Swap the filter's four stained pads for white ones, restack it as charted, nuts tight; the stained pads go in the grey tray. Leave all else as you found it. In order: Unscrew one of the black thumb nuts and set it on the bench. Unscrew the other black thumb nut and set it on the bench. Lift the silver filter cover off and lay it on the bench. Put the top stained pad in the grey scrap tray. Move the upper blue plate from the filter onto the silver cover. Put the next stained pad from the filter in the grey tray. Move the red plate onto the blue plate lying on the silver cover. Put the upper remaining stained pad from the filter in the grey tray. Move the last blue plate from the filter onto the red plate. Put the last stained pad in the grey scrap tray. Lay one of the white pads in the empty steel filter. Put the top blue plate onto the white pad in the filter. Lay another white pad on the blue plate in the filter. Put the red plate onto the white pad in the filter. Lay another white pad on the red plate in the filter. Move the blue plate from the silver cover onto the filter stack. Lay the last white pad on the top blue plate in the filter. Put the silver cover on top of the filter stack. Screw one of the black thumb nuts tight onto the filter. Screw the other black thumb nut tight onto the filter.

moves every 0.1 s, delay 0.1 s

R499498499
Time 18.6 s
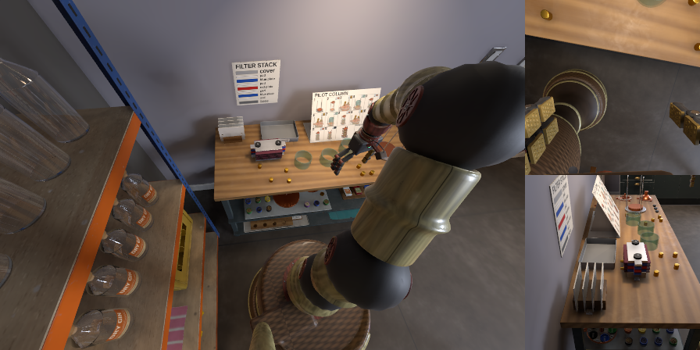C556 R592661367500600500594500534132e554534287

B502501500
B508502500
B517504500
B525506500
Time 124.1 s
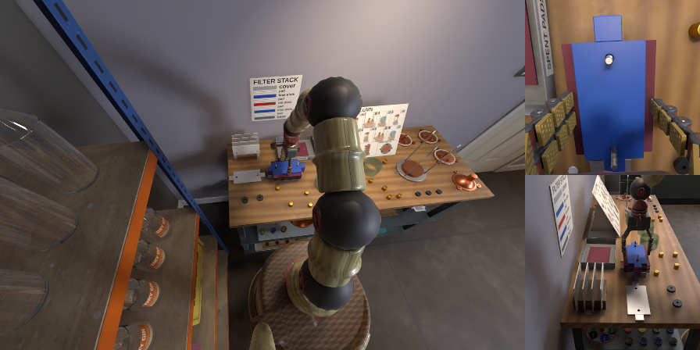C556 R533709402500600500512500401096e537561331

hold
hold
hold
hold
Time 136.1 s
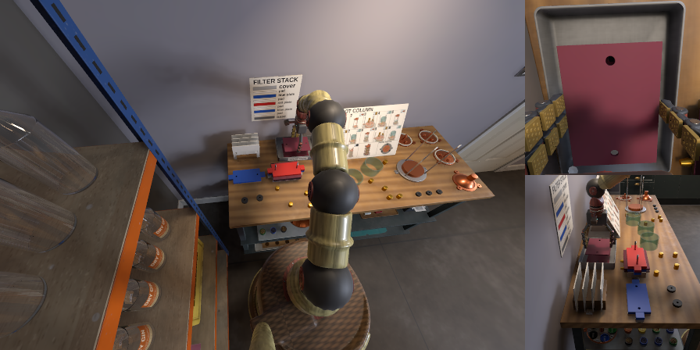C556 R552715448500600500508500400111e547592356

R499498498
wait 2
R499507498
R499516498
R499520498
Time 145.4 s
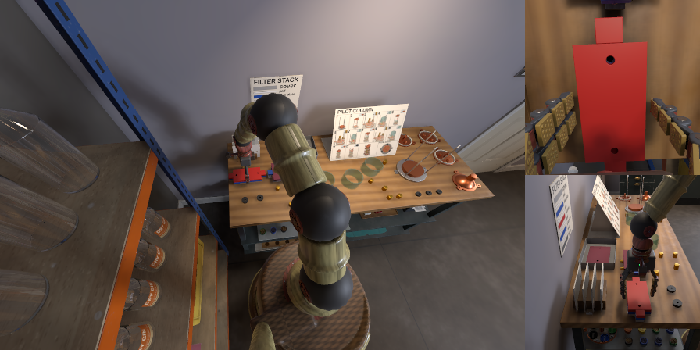C556 R479720397501600500512500401096e508572333

R501474499
R502460499
R504453499500500500503
R512451501
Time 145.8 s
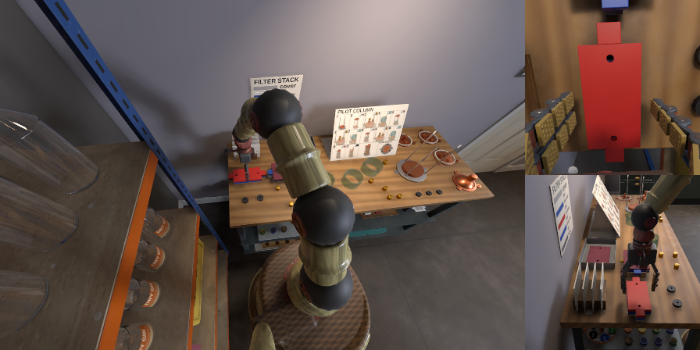C556 R479708397500600500512500401096e511563326

R524457501500500500509
R539472503
R550487504499500500516
R555497504
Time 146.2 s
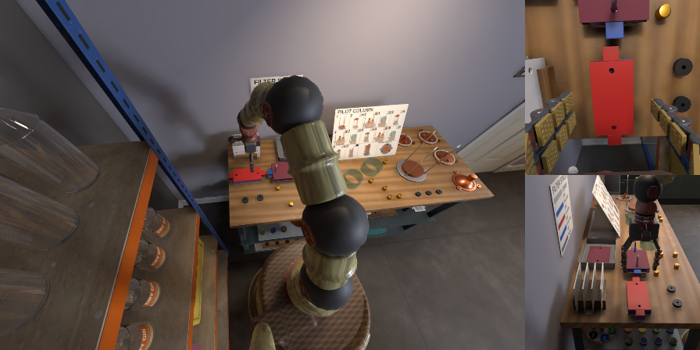C556 R492693399500600501512501401100e520555322

R555499505500500500514
R555499504
R555499503500500499509
R554503503
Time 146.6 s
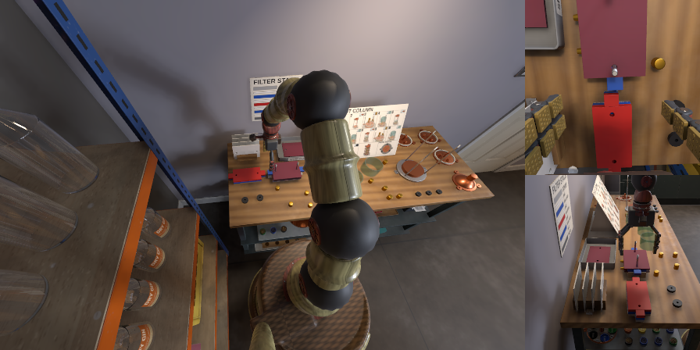C556 R515693401499600500512501401119e531553322

R550511503
R534527502
R517540501
R505541500
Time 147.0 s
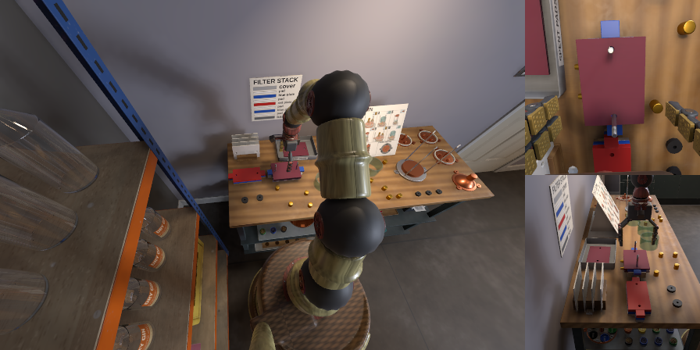C556 R532701403499600500512500401125e537559329

R500533499
R499525498
R499518498
R499509499
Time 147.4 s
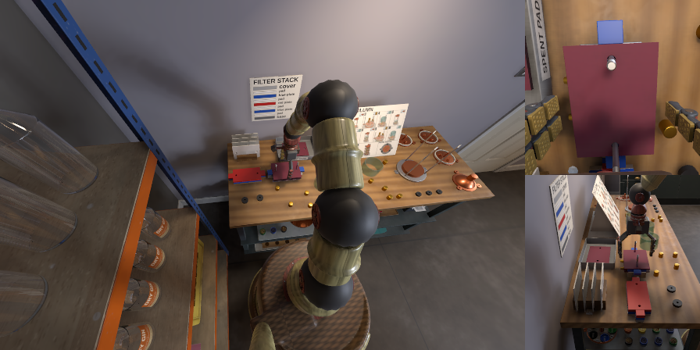C556 R534715402500600500512500401125e537566334

hold
R500499499
R500499498500500500483
hold
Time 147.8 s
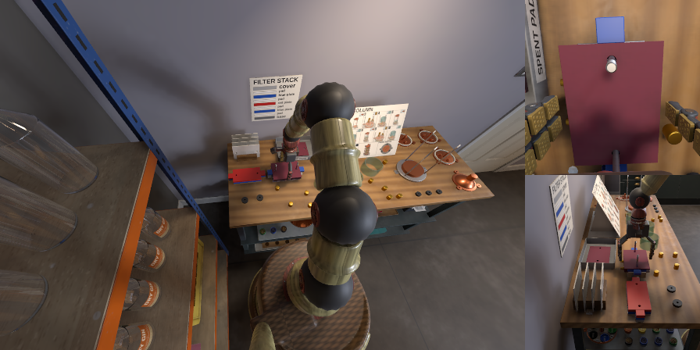C556 R534717402500600500512500401125e537567335

hold
hold
hold
hold
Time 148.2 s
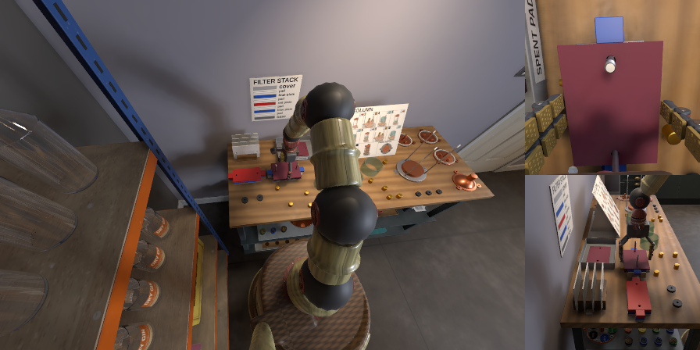C556 R533717402500600500512500401112e537567335

R500498499
R500498499500500500496
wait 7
R499498499
hold
hold
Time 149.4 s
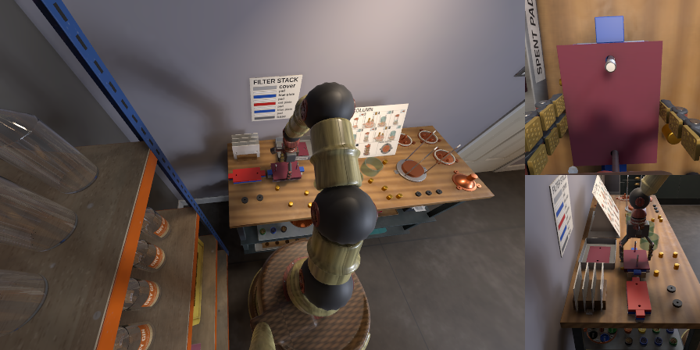C556 R533717402500600500512500401111e537567335

hold
R500488499
R500477498
R500467498
R500463499
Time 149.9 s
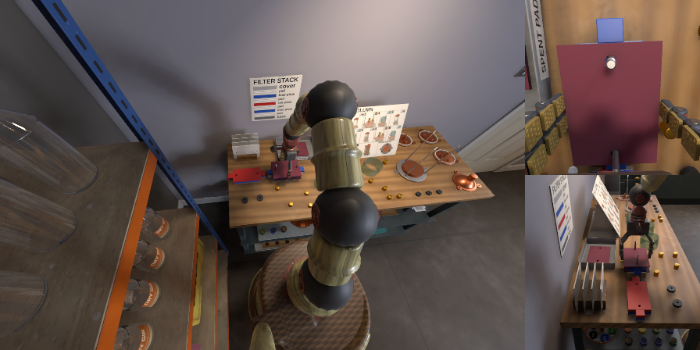C556 R533711402500600500512500401111e537562330

R500461501
R501463503
R506470513
R511478526
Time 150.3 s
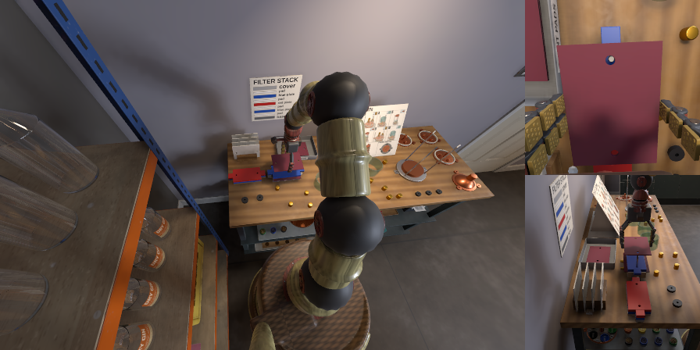C556 R534695404500600501512501401111e538555325

R516490538500501501500
R519497546500502500500
R520501548
R520501547501501500500
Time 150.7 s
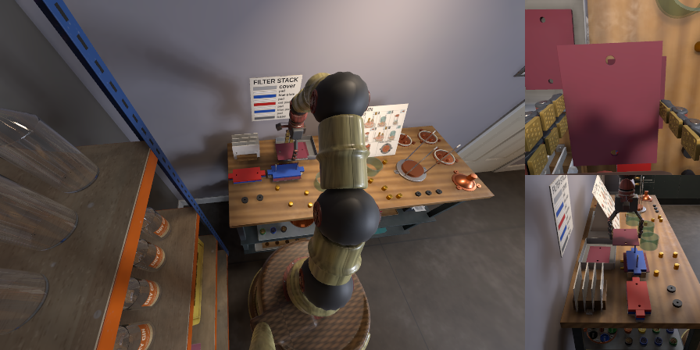C556 R541692421500600499510499401111e541564337

R520501547502501500500
R520503546502502500500
R517514540
R513527532
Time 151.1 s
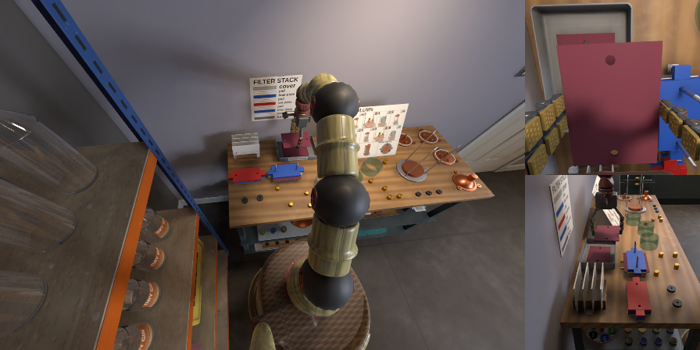C556 R549694441499600499508499400111e546579349

R507537518
R502538506
R499531499
R498521497
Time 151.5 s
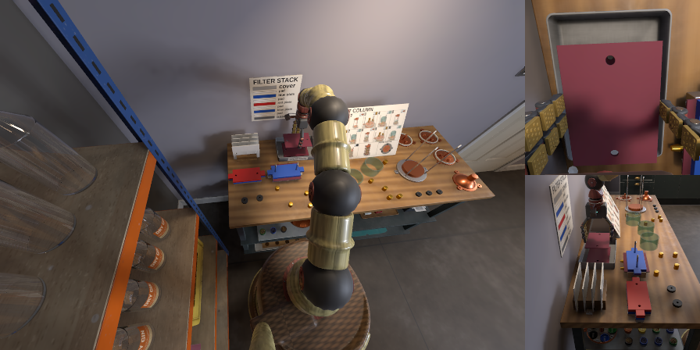C556 R552711448499600499508499400111e547591355

R499510498
hold
hold
hold
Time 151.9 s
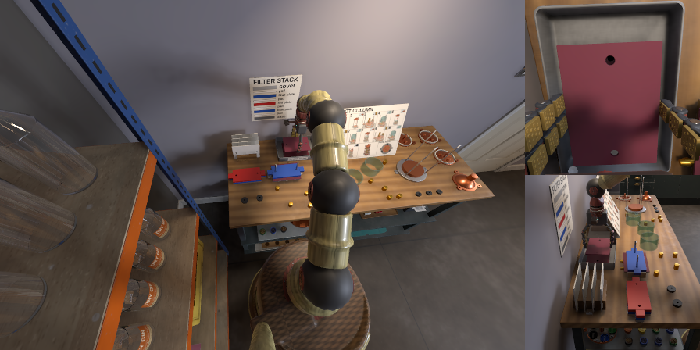C556 R552715448500600500508500400111e547592356

hold
hold
R499498498
R498498498
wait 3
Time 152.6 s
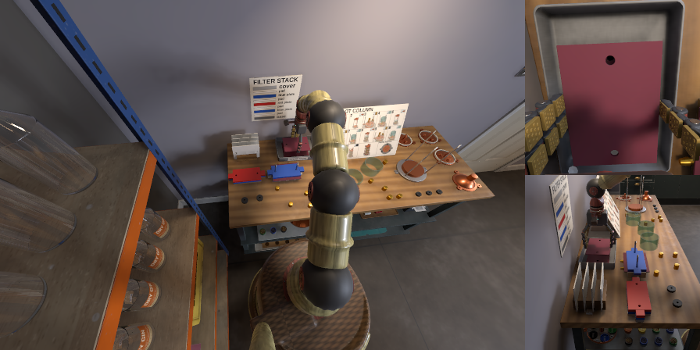C556 R552715448500600500508500400111e547592356

R500506499
R500514499
R500518498
R499516499
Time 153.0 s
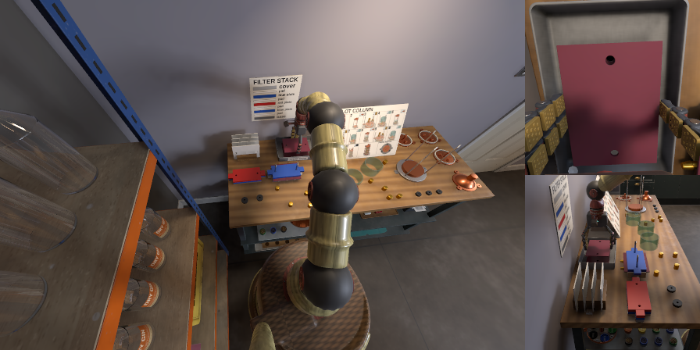C556 R552720448500600500508500400111e547596358

R499513498
R499510498501501500510
R500504499501501500505
hold
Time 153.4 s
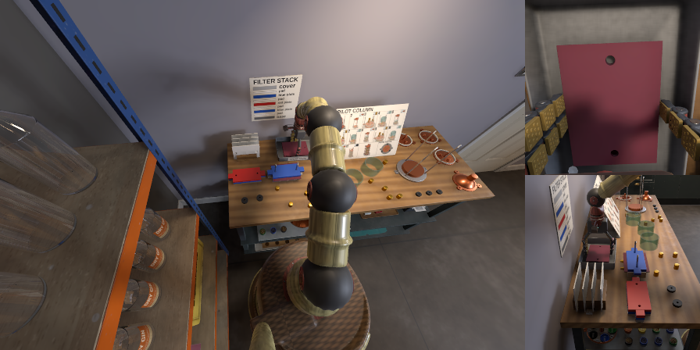C556 R552726448500600500507500400111e547599358

hold
hold
hold
hold
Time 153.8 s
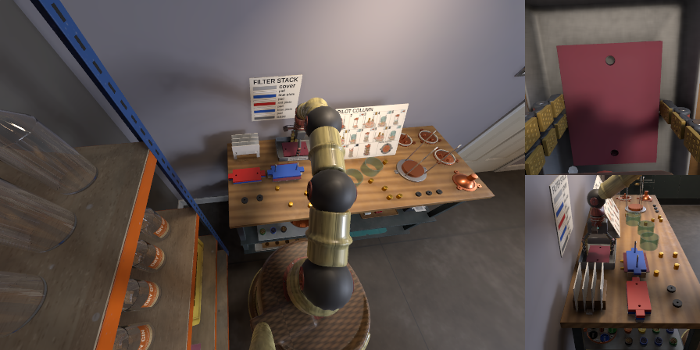C556 R552726448500600500507500400117e547599358

hold
R499488498
R499477499
R499465499
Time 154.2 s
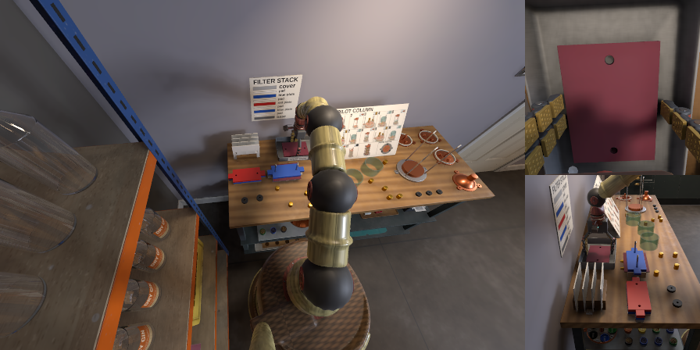C556 R552722448500600501507501400117e547596357

R499459497
R500453498
R499451497499500500497
R495455486499499500500
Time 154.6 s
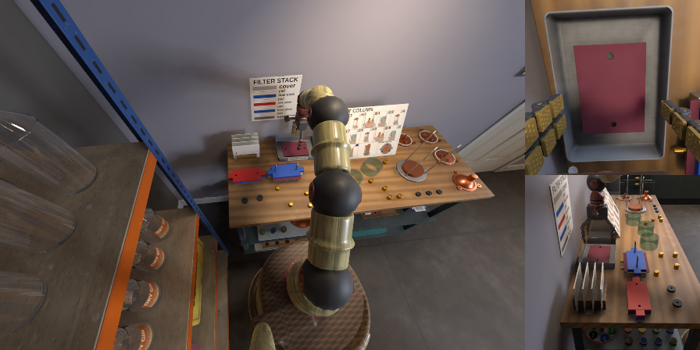C556 R552703448500600501507501400116e546585353

R489462474500499500492
R484477462500499499500
R481490454499499499490
R480498451499499500500
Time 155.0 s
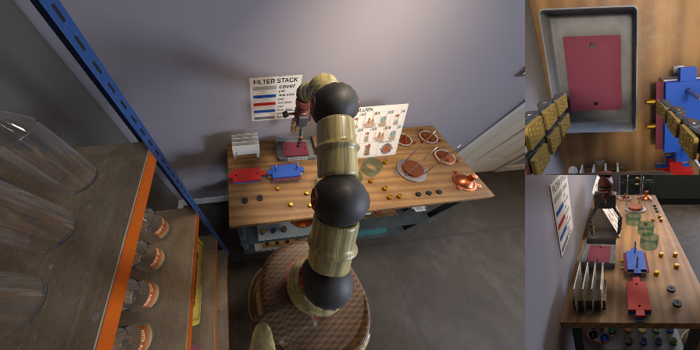C556 R546693433500600501509501400105e543569341

R480499453499498501495
R481499452
R481500452499499500494
R482507455
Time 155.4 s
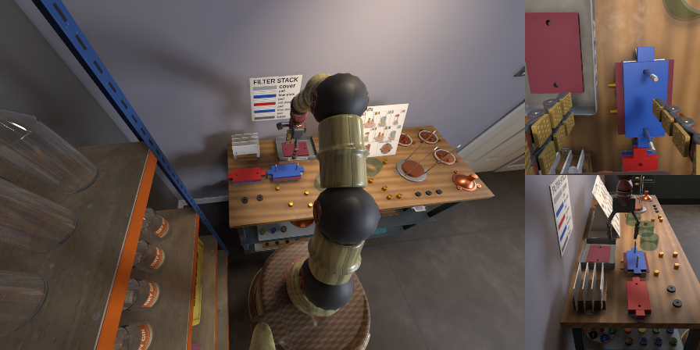C556 R538693413500600501511501401097e539558329

R484517460499499500500
R489530475
R495537490
R499536498
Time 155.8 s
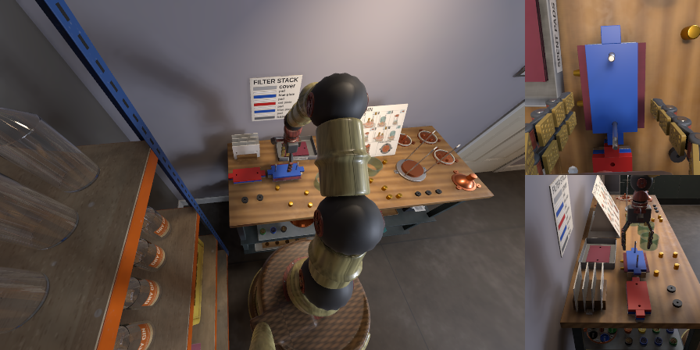C556 R533705403500600500512500401095e537560330

R501528499
R501520498
R500516497
R500508498
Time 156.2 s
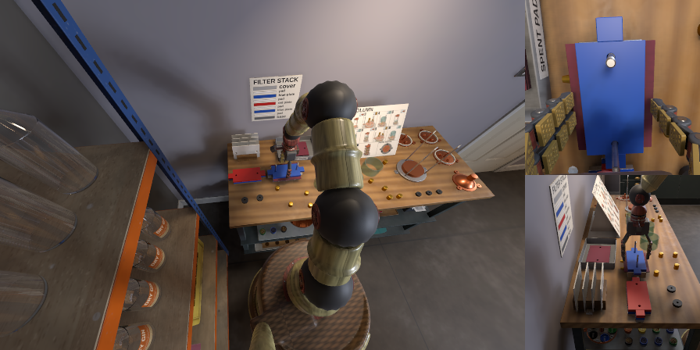C556 R533716402500600500512500401095e537566334

R500502499
R500498500
R500498499500500500480
hold
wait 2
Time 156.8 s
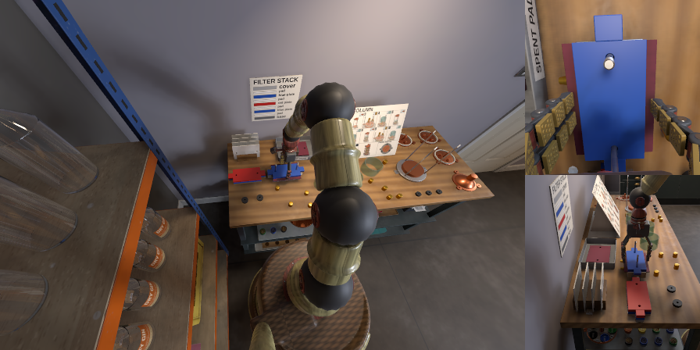C556 R533717402500600500512500401095e537566334

hold
hold
hold
hold
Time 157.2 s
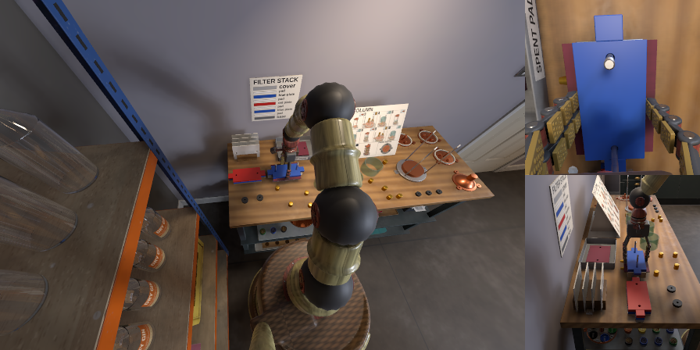C556 R533717402500600500512500401082e537566334

hold
R500498499501500500492
hold
Re498501508
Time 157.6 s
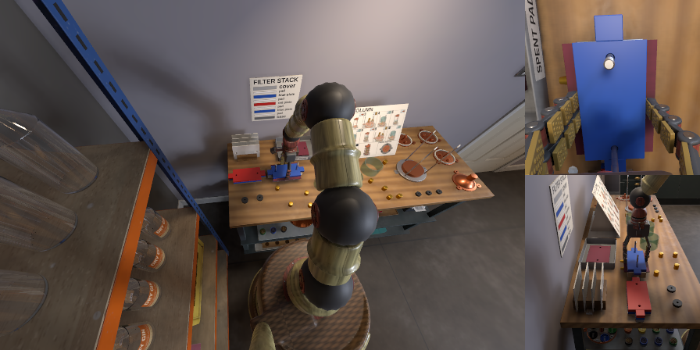C556 R533717402500600500512500401081e537566334

hold
hold
hold
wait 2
R501499500
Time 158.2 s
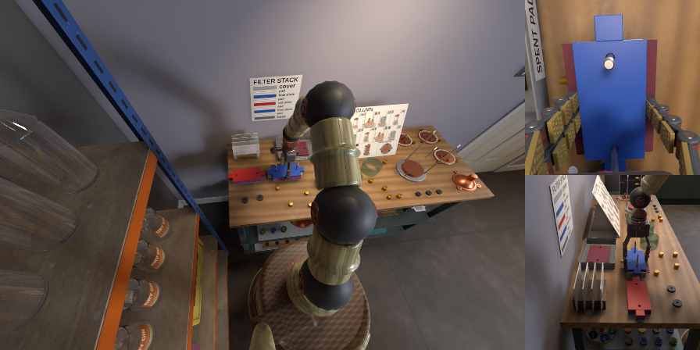C556 R533717402500600500512500401081e537566334

hold
hold
hold
R500488498
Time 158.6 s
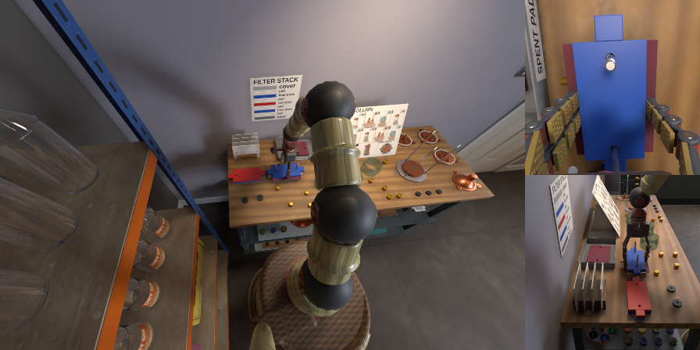C556 R533717402500600500512500401081e537566335

R500477498
R500467499
R500463498
R500461499
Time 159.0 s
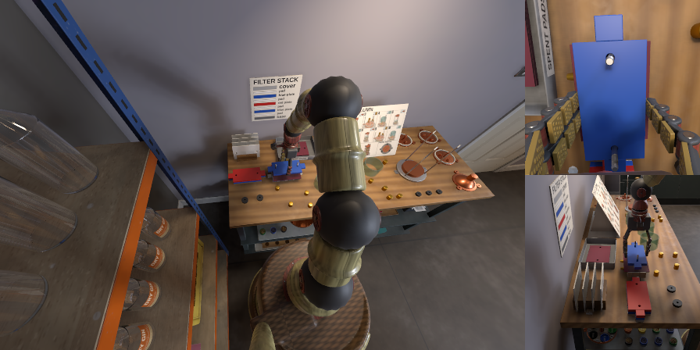C556 R533705402500600501512501401081e537559328

R498461500
R492465499
R484470498
R469482496
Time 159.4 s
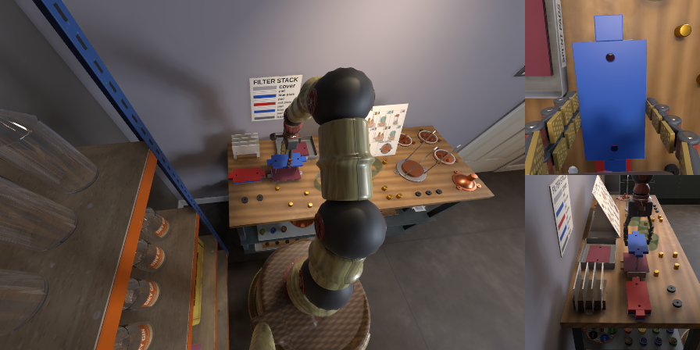C556 R530690402500600501512501401081e536552321

R456494495
R449502494
R448503495
R449503495
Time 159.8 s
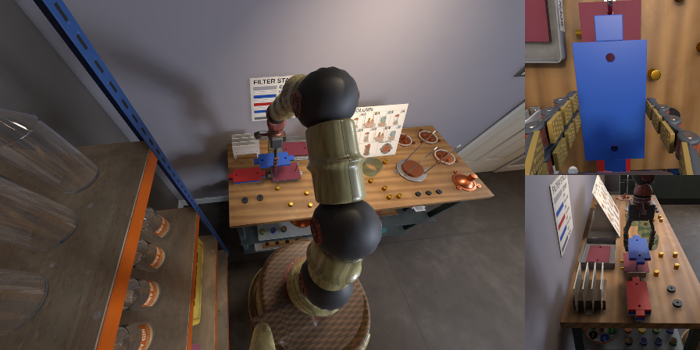C556 R509690400501600500512500401081e527552321

R450502495
R450503494
R452507495
R460518496
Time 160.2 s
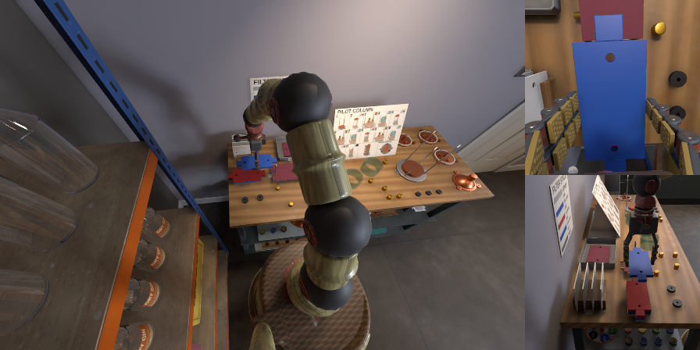C556 R487693398501600500512500401081e516555322

R470531497
R485537499
R497536499
R503528500
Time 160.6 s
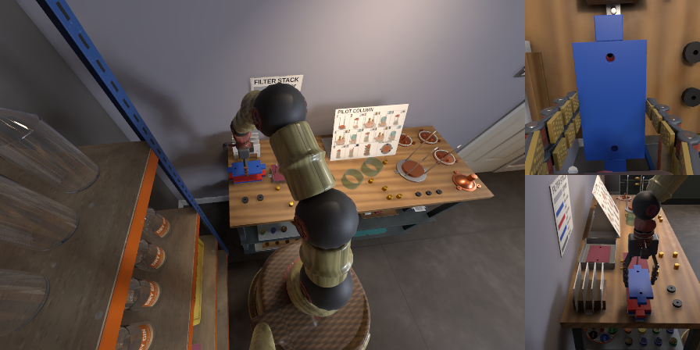C556 R479708397500600500512500401081e510564328

R503520499
R502515499
R502513499500499500514
R501507500
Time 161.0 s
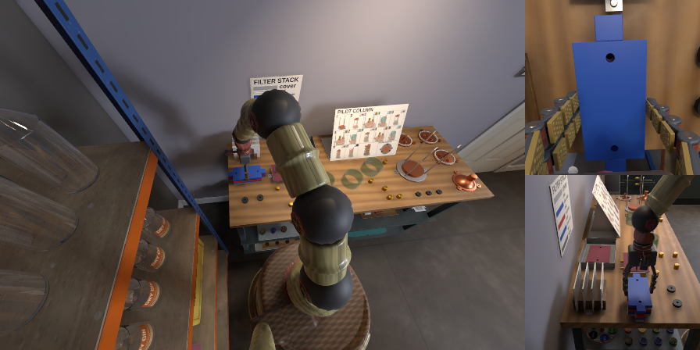C556 R479716397500600500513500401081e508569331

R501500500500500500500
hold
hold
hold
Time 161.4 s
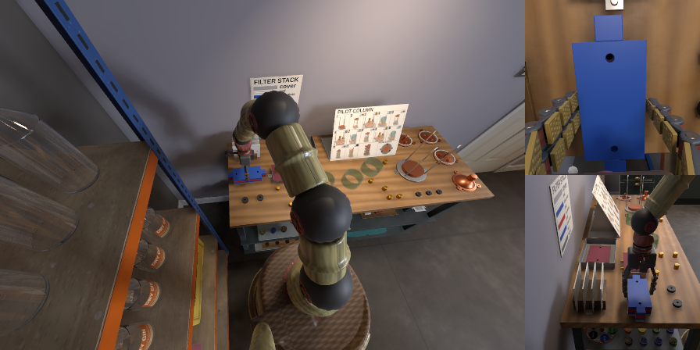C556 R479717397500600500513500401092e508569332

hold
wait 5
R502498500
hold
hold
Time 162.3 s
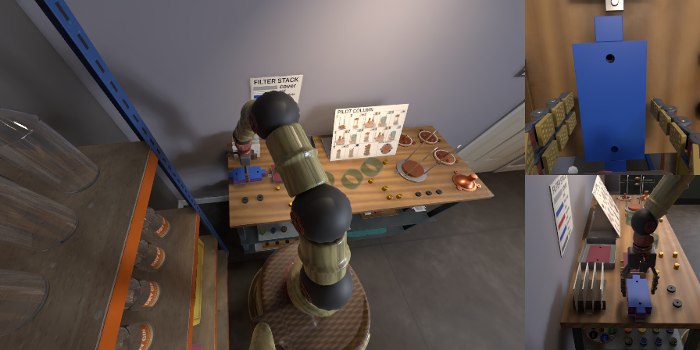C556 R479717397500600500513500401096e508569332

hold
R502488499
R502475499
R502460500
R505454499500500500504
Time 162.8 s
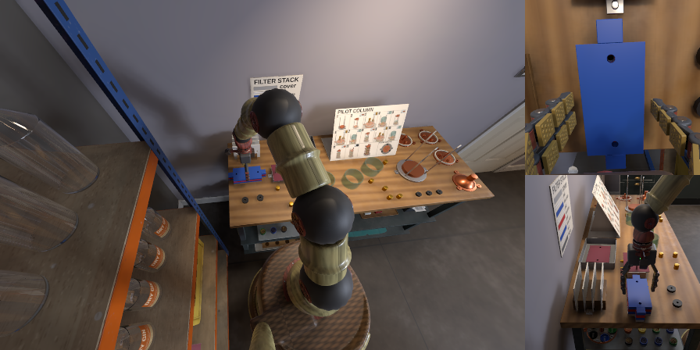C556 R479710397500600500513500401096e510564327

R518456501
R534465502500500500511
R547480503
R553492504499500500517
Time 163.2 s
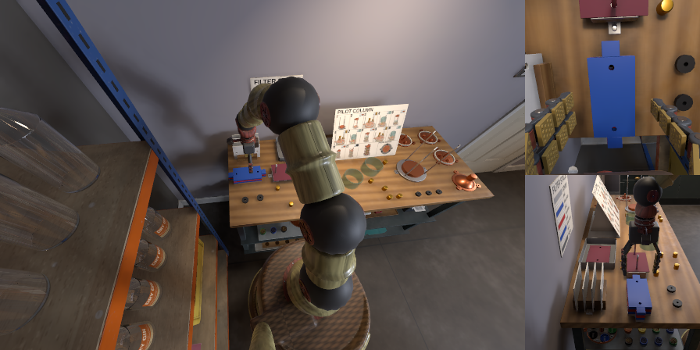C556 R489693399500600501513501401097e519555322

R555499504
R555499504500500499514
R555499503500500499500
R554500503500500499509
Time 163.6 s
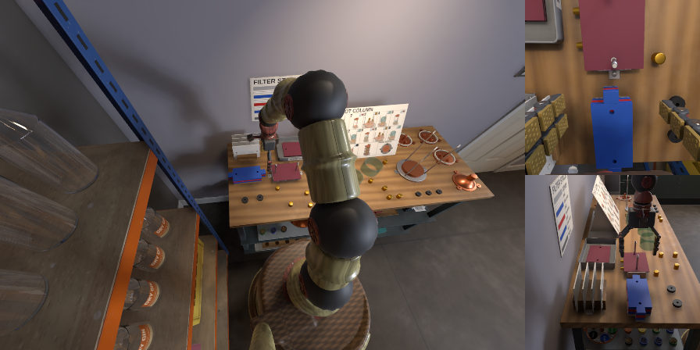C556 R512693400500600500513500401119e530553322

R550509504
R543522504
R526537502
R510545500
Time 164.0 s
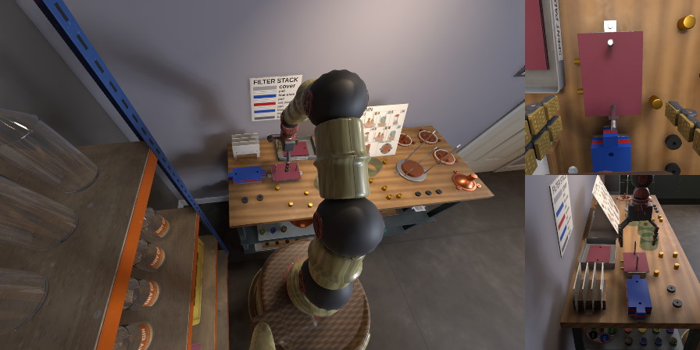C556 R532700403500600500512500401125e537558328

R501542499
R499533499
R499525498501500500500
R500519498
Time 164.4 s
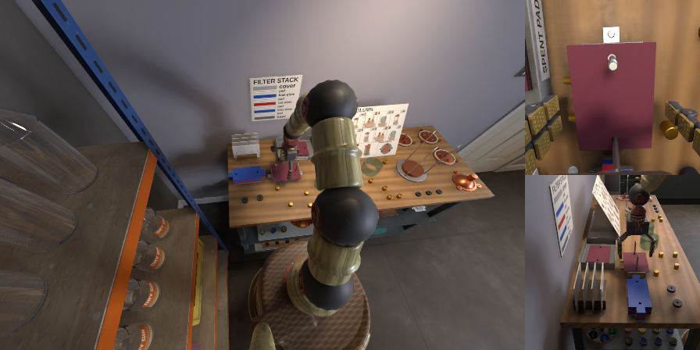C556 R534717402500600500513500401125e537567335

R500509499
R500502499
hold
R500498498500500500483
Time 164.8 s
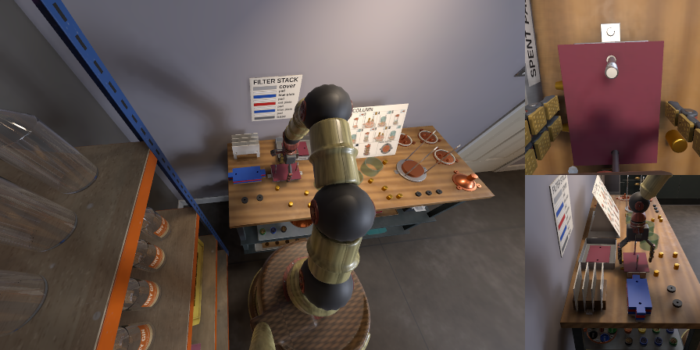C556 R534721402500600500513500401125e537569337

hold
hold
hold
hold
hold
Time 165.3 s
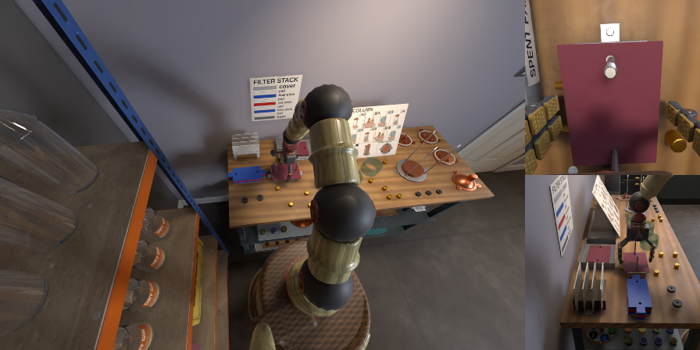C556 R534721402500600500513500401121e537569337

hold
hold
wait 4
R499499499
R498499499
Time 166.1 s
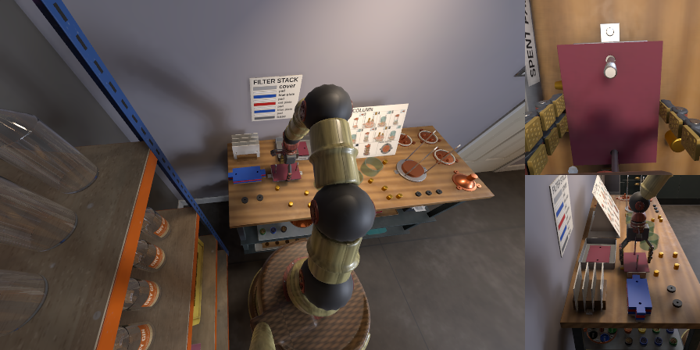C556 R534721402500600500513500401111e537569337

hold
hold
hold
R500489498
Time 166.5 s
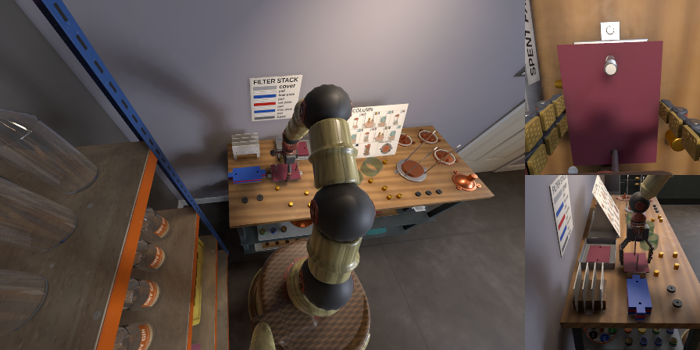C556 R533721402500600500513500401111e537569337

R500479498
R500469499
R500465498
R500462500
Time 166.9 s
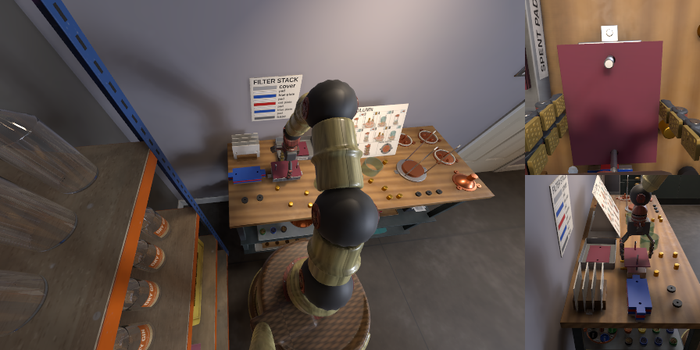C556 R533710402500600500513500401111e537562331

R500463500
R501464502
R503466507
R509476521500501500500
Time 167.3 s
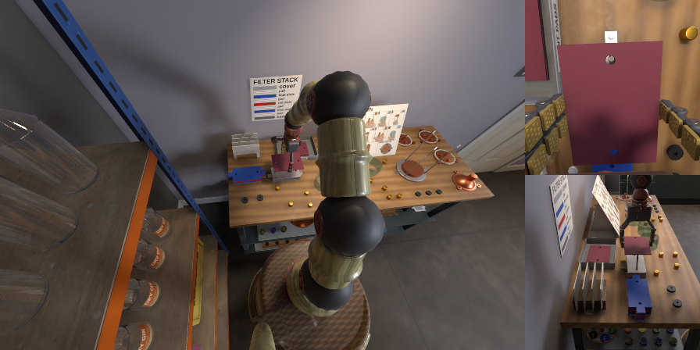C556 R534695404500600500513500401111e538555325

R514488533
R518496542500501500500
R519500546500502500500
R520501545
